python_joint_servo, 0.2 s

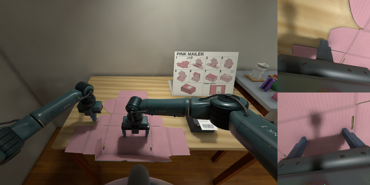R joints 72 8 -100 76 -105 74 -108, 447 16 15, 0 0 -100, 0 -100 0, 99. L joints 52 32 -57 71 -124 89 -151, 536 248 27, 0 3 -100, -3 -100 -3, 0. Torso joints 437. Base. Head 0 40. Camera 112 0 574, 77 0 -64, 0 -100 0
right.servo_j([1.250, 0.135, -1.749, 1.329, -1.835, 1.289, -1.885])
right.gripper.move(0.099)
left.servo_j([0.904, 0.560, -0.997, 1.245, -2.169, 1.559, -2.640])
left.gripper.move(0.000)
torso.move(0.437)
base.move(0.000, 0.000, 0.000)
head.move(0.001, 0.701)

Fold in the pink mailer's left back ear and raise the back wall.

right.servo_j([1.227, 0.127, -1.762, 1.302, -1.838, 1.272, -1.901])
right.gripper.move(0.100)
left.servo_j([0.906, 0.555, -0.997, 1.233, -2.169, 1.555, -2.646])
torso.move(0.436)
head.move(0.002, 0.701)
